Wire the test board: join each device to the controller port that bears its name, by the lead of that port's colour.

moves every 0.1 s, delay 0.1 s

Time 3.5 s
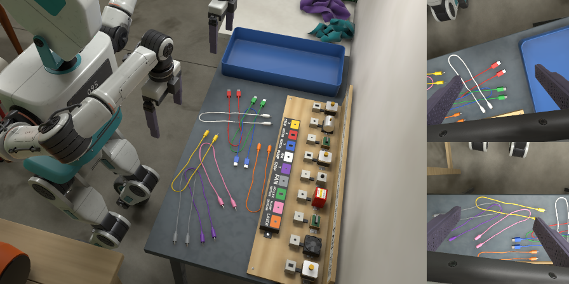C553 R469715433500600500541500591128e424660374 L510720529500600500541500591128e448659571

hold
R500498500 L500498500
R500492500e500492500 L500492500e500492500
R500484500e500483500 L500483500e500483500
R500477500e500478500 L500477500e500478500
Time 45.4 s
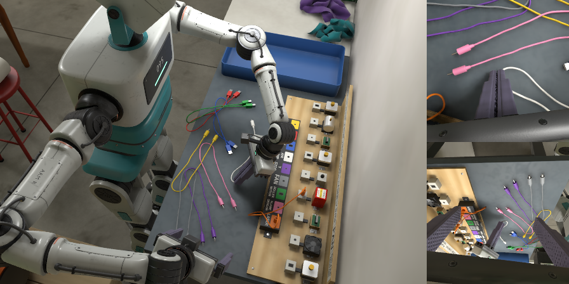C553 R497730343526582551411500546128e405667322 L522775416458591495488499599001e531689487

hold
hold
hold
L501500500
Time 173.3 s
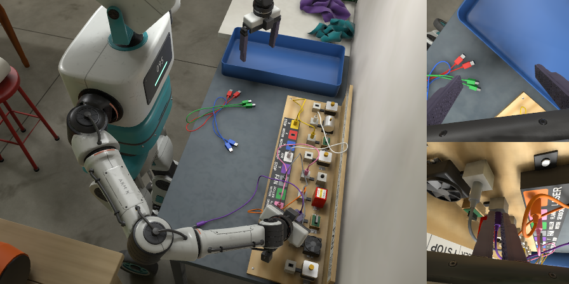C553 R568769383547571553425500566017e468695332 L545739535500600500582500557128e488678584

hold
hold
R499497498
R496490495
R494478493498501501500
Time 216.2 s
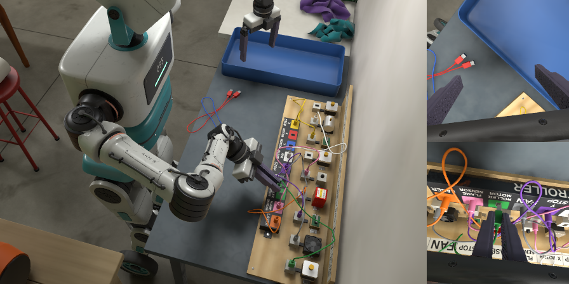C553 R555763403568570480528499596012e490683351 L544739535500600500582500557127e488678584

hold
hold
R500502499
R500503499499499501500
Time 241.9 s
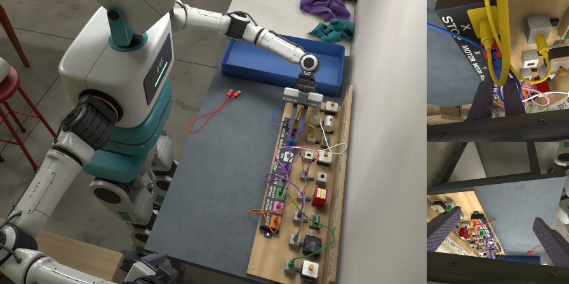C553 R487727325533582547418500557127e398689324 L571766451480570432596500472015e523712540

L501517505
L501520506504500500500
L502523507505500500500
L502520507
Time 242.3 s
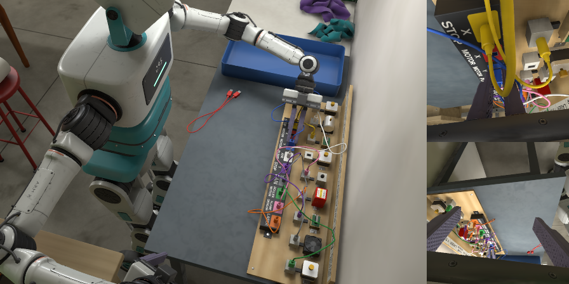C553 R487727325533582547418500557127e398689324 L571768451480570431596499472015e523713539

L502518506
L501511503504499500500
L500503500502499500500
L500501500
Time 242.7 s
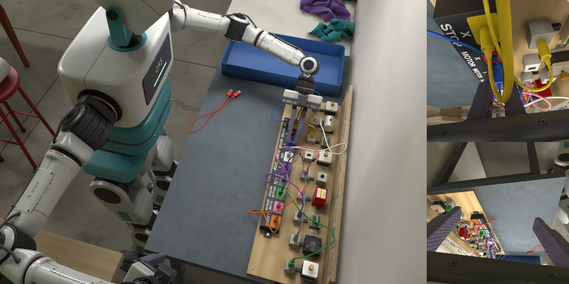C553 R487728325533582547418500557127e398689324 L571768451480570432596500472015e523713539

hold
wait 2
L500501500500500500510
L500501500500500500509
hold
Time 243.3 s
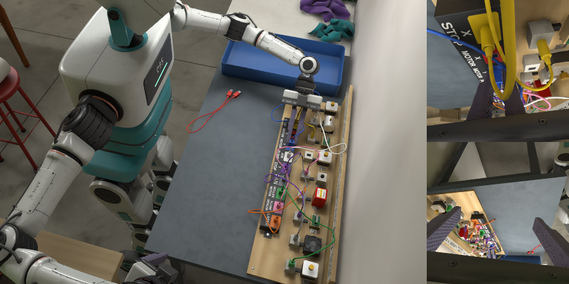C553 R487727325533582547418500557127e399689324 L571768451480570432596499472015e523713540

hold
hold
hold
L500498501
L501493505
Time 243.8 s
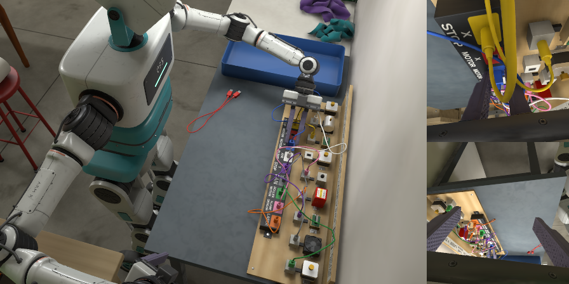C553 R487727325533582547418500557127e398689324 L571769451480571432596500472024e523713540

L503486510
L506475520
L508463528501500500507
L503455531504501499500e501474520
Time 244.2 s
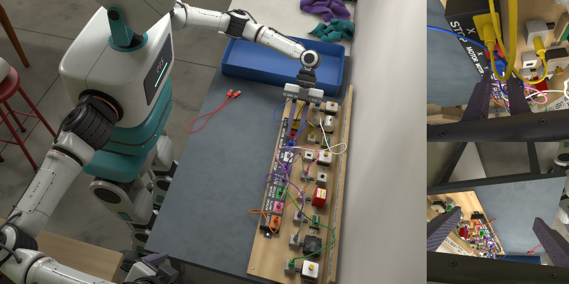C553 R487728325533582547418500557127e398689324 L572762456481571432596499472024e523711543

L494454531509504497500e501469520
L477470538519507494500
L463489544528509491500
L458499546532511488500
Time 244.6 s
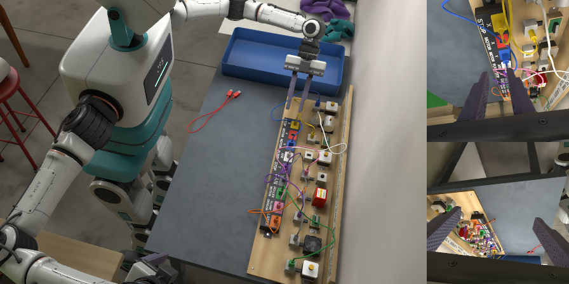C553 R487727325533582547418500557127e398689324 L569744471482582445594499467031e522698553

L459501545534512486500
L461501544535512483500
L462502543535512482500
L463508542533512481500e502488500
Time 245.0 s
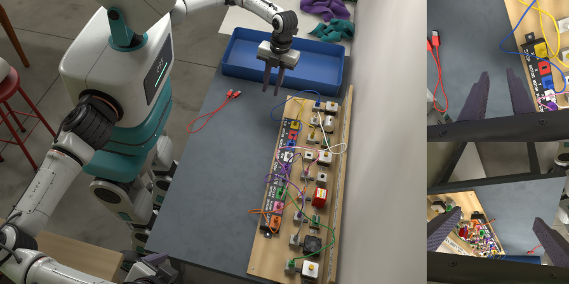C553 R487728325533582547418500557127e398689324 L551744491499600495587499451031e518690561

L466515539530511481500e506485494
L473521530524509484500e509497490
L481525521518507487500e510513484
L484527517515506489500e512513480
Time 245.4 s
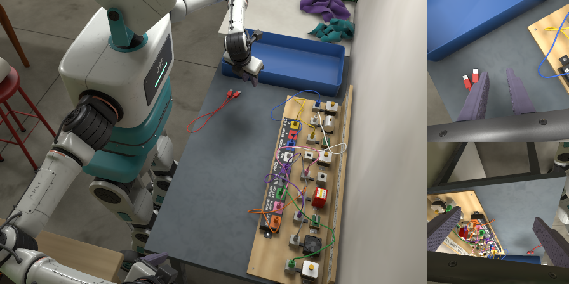C553 R487727325533582547418500557127e399689324 L536751509532587538577499436031e521689557

L483531517513506490500e515505476
L482536519512505490500e517507469
L484531517508503493500e512509475
L489521512e503508491
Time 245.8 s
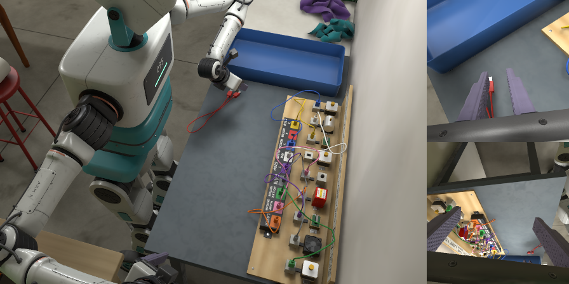C553 R487728325533582547418500557127e398689324 L529764516548573549572499431031e526691548

L494511506
L497504503
hold
hold
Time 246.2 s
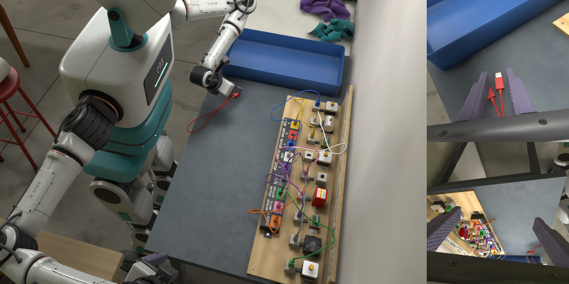C553 R487728325533582547418500557127e399689324 L526769519550571550571500430031e527694546

L504504503501499501491
L508509507
L508512508
L506513507
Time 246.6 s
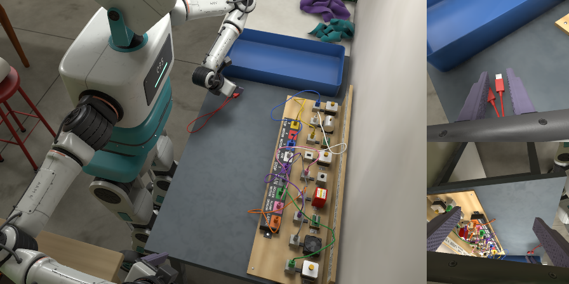C553 R487728325533582547418500557127e399689324 L528771521549571551572501431031e526693547

L503513504
L501511501500500500496
L501507500
L500503500
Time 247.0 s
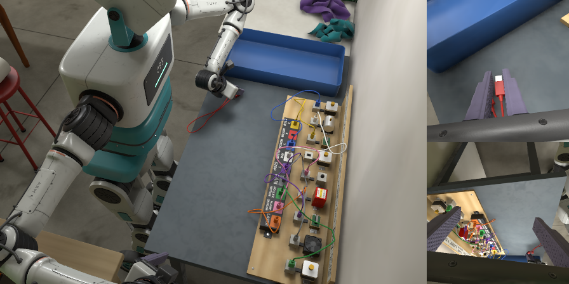C553 R487727325533582547418500557127e399689324 L530777523548571552572501431018e525695548

L500501500
hold
L500500500499500500482
hold
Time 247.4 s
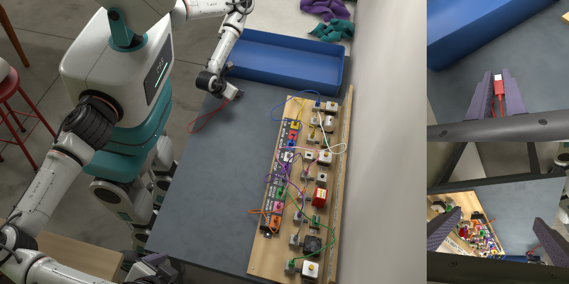C553 R487727325533582547418500557127e399689324 L530778523548571552572501431018e525695548

L500500500
L501498499
L502496498
L506496494
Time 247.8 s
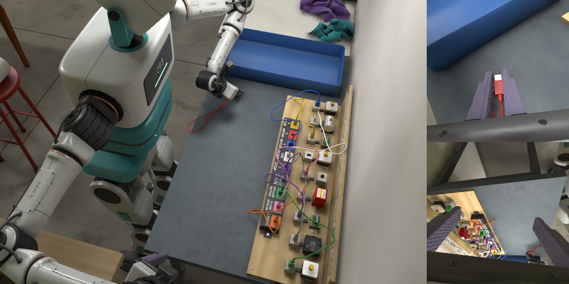C553 R487728325533582547418500557127e399689324 L530777522548571551572500431015e525695549

L509499491
L507502493
L503504497500500500511
L501503499
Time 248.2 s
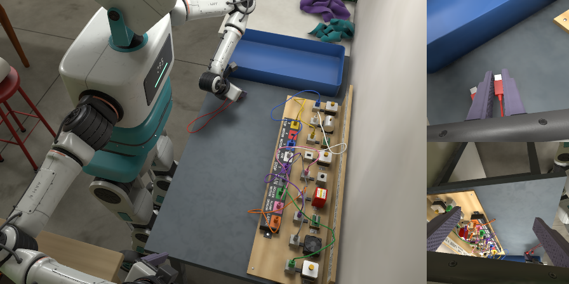C553 R487728325533582547418500557127e399689324 L533777520548571551572501431015e526695546

hold
hold
hold
hold
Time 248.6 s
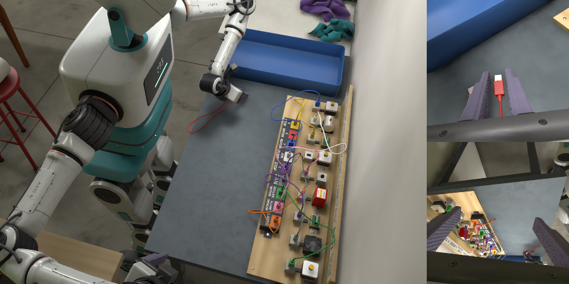C553 R487728325533582547418500557127e399689324 L533778519548571551572501431026e527695546

hold
L498497498
L495495495
L493496492
L492497491
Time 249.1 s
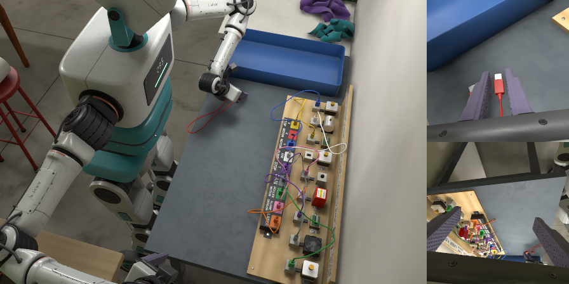C553 R487727325533582547418500557127e399689324 L531776518548571551572500431026e527696544

L494499494
hold
hold
hold
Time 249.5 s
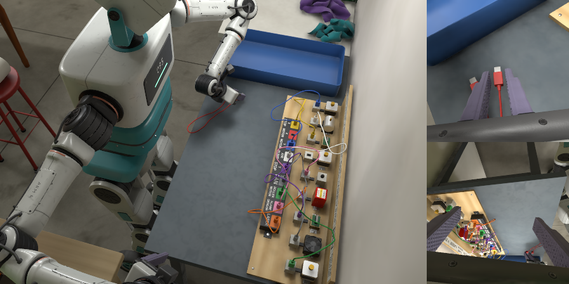C553 R487727325533582547418500557127e399689324 L529776516548571551572501431026e528697542

L500503500500501499500
L499506500500502499492
L499506500
L500505500500501500474
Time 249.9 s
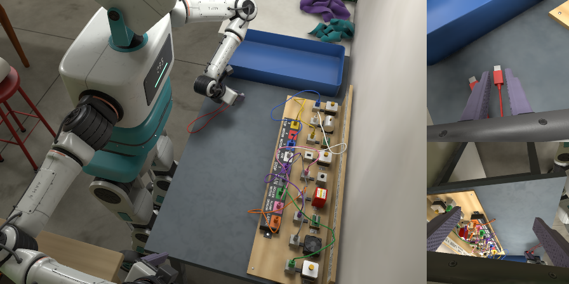C553 R487728325533582547418500557127e399689324 L529778516550571550571500430026e528698542

hold
hold
hold
L500500499
L503495495
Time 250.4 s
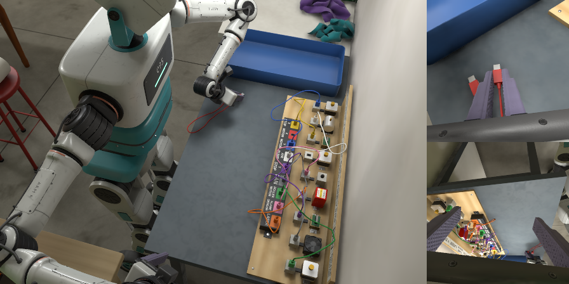C553 R487728325533582547418500557127e399689324 L529778516550570550571500429015e528698542

L507487490498499502500
L513475483495497505500e504473506
L518464476491495509500e501465512
L522457472486494513500e494462520
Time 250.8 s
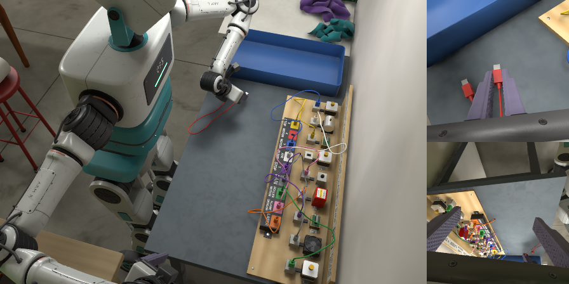C553 R487727325533582547418500557127e399689324 L535768508542578546574500432015e529688544

L525454470482493515500
L528456466479492516500
L530462462477491517500
L534472458474490518500
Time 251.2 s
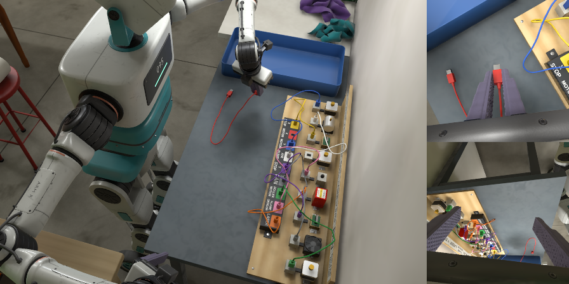C553 R487727325533582547418500557127e398689324 L547748493515596522581500442015e525676552

L538483455471489518500
L541492453470489517500
L542497451469489515500
L543499450469489514500
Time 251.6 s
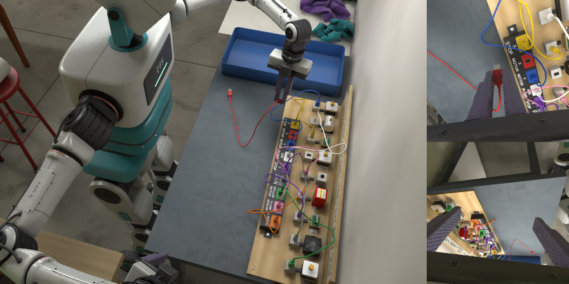C553 R487727325533582547418500557127e398689324 L563743475491598483589501454015e526679549

L543502450470489512500e511522473
L540509452474490509500
L536514455478492507500
L525532467484494505500
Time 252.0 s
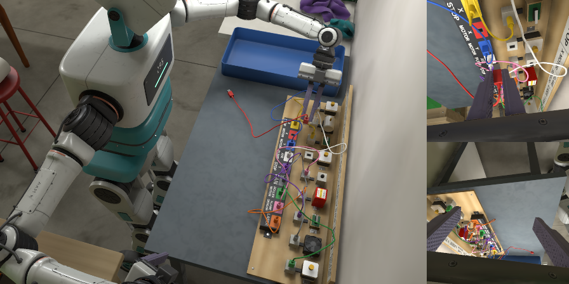C553 R487727325533582547418500557127e399689324 L583744451480576438595500469015e533691531

L513552481492497502500
L502552488498499501500
L496537488
L495520489501500500500
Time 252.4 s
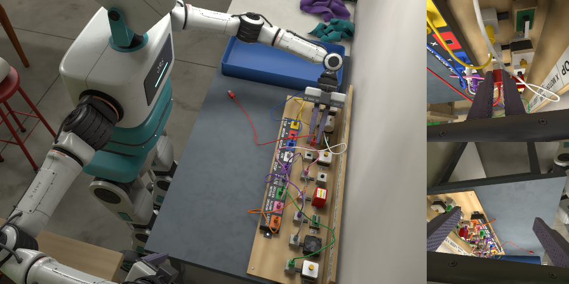C553 R487727325533582547418500557127e399689324 L587761444480570432596500472015e533701522

L497508493
L498502496
hold
hold
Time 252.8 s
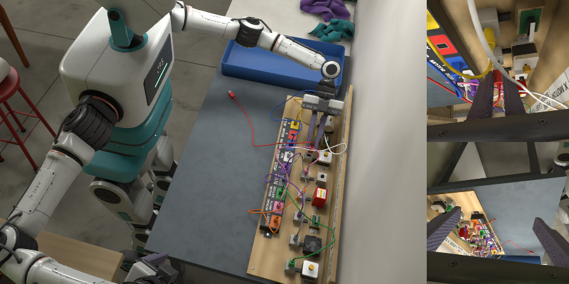C553 R487727325533582547418500557127e399689324 L586764441480571432596500472015e532703519

hold
L499503500
L499505500500499500500
L500506500
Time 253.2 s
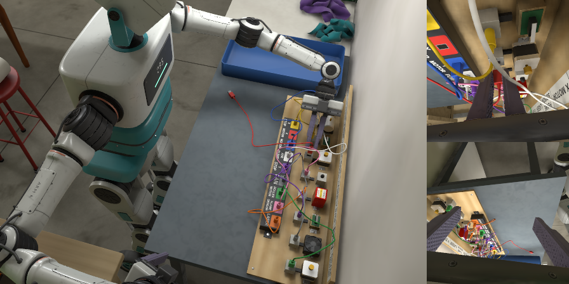C553 R487728325533582547418500557127e399689324 L585765441480571432596500472015e532703519

L500507501
L500509501
L500512503501500500500e501500495
L500515504503500500500
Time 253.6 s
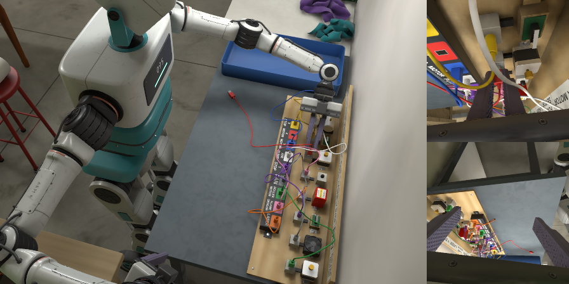C553 R487727325533582547418500557127e399689324 L585768441481570431596500473015e532705518

L501517505504500499500
L501520506
L501519507504500500500
L501520507505500499500
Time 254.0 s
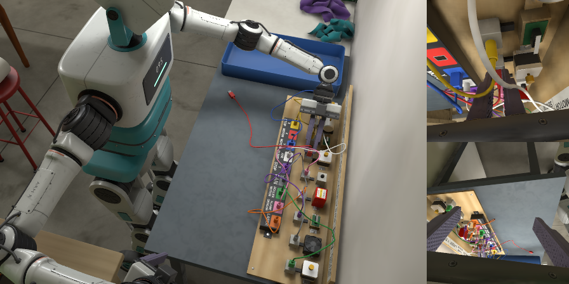C553 R487727325533582547418500557127e398689324 L585769441481570431596500473015e532705516

L501519507505500499500
L500511504503500500500
L499503501502500500500
L499501500
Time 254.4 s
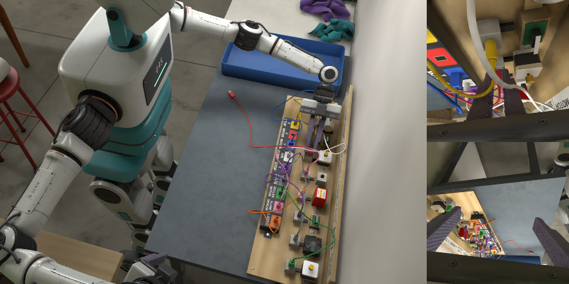C553 R487728325533582547418500557127e398689324 L586769441481570431596500472015e532705516

L499501500501500500500
hold
hold
L499501500500500501510
L499501500500500501509
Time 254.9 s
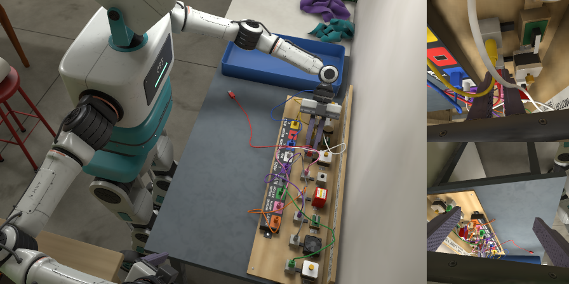C553 R487727325533582547418500557127e399689324 L586769441481571432596500473015e532705518

hold
hold
L500500500
hold
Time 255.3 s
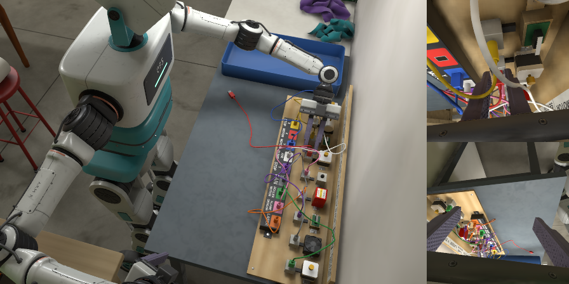C553 R487727325533582547418500557127e399689324 L585770442480571432596500473024e532705517

L501498500
L502492505
L503484510
L505468516502500499500
L505455521504499499507
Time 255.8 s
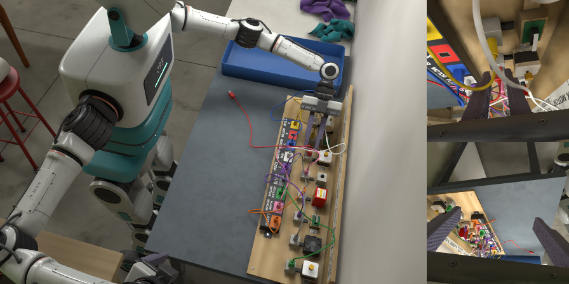C553 R487727325533582547418500557127e399689324 L586766444480570432596500473024e532703520

L496458521507496498500e499473539
L486468519511494497500
L480474521514493498500
L472484528518491498500
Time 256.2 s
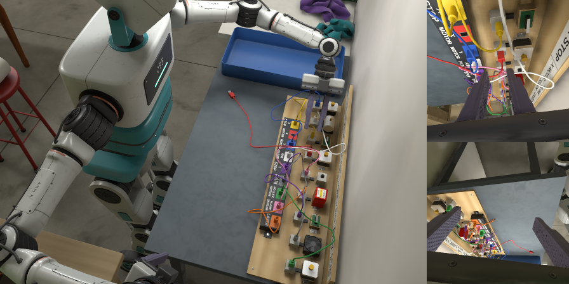C553 R487727325533582547418500557127e399689324 L584749453487579439598499478031e531692536

L464495536523489498500
L457499542527487499500
L453500547531485500500e493474513
L451501550535484502500e499476501
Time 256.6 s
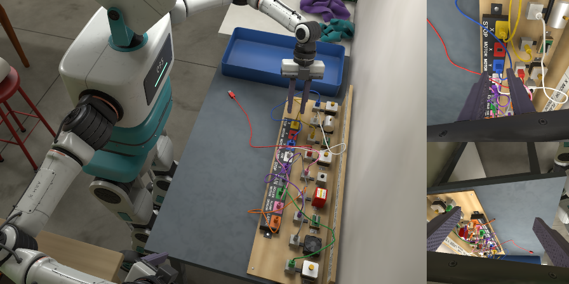C553 R487727325533582547418500557127e399689324 L570744468499595468600500496031e526681550

L451501551537483505500e506480487
L451503551537482507500
L451506551536483509500e510491479
L453517549533484512500e511490474
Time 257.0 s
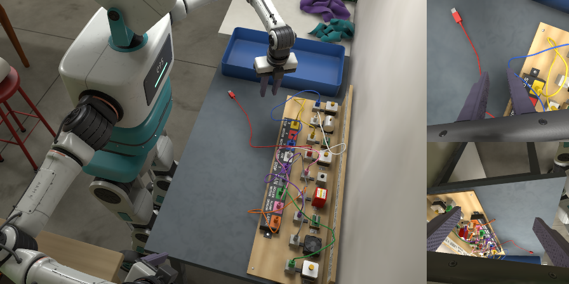C553 R487728325533582547418500557127e398689324 L548745491496598520597499523031e527673548

L458532544529485512500e511501475
L464542538524488511500e510520480
L468544532518491509500e507530487
L475536525511494506500e502524496
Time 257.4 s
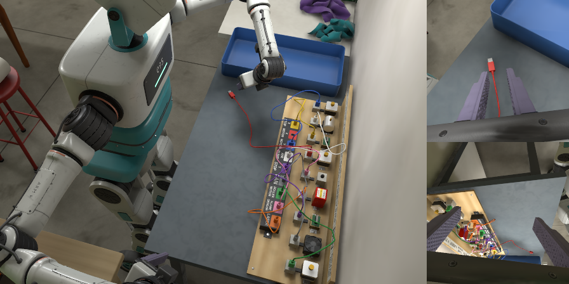C553 R487728325533582547418500557127e399689324 L530758510473578556590500544031e531675539

L484524516
L492514508
L497505503
hold
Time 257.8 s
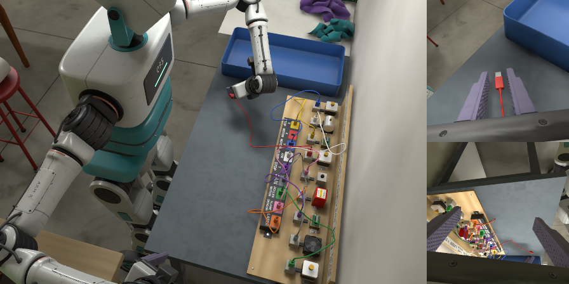C553 R487727325533582547418500557127e398689324 L522770519466571562587500549031e531682539

hold
L500500500
L500504500
L500512499
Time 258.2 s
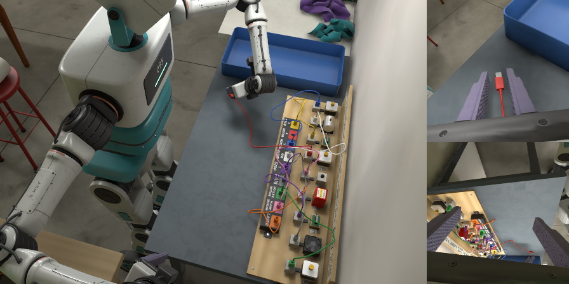C553 R487728325533582547418500557127e398689324 L522770519466571562587500549031e531683539

L500517499
L501518499
L500514500500500500487
L500508500
